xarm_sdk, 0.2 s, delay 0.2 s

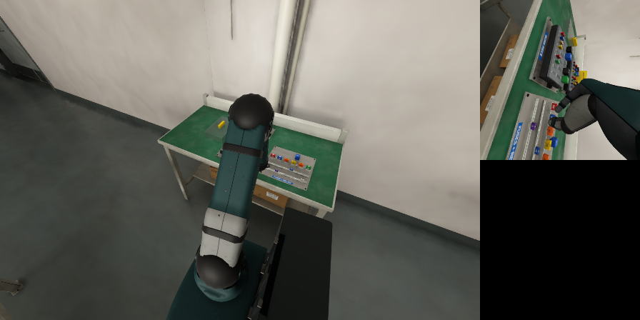R 82 -559 913, -46 -44 -77, 70 -71 -1, 5, tips 15 32 124, 15 62 126, 7 44 74. Base. Head -68 46. Camera -30 99 1618, 26 -64 -72, -93 -38 0
arm.set_servo_cartesian([82.5, -558.8, 912.7, -179.0, 39.5, 45.4])
arm.set_gripper_position(48)
arm.move_thumb(15.3, 32.4, 124.4)
arm.move_index(15.3, 61.7, 125.7)
arm.move_middle(6.5, 43.8, 73.8)
base.move(0.0, 0.0, 0.0)
head.move(-67.9, 46.1)

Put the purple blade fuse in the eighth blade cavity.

arm.set_servo_cartesian([82.0, -559.3, 912.4, -179.1, 39.4, 45.5])
arm.move_thumb(15.4, 32.2, 124.5)
arm.move_index(14.8, 61.7, 125.6)
arm.move_middle(6.5, 43.8, 73.9)
base.move(127.6, -15.8, -14.5)
head.move(-67.7, 46.0)
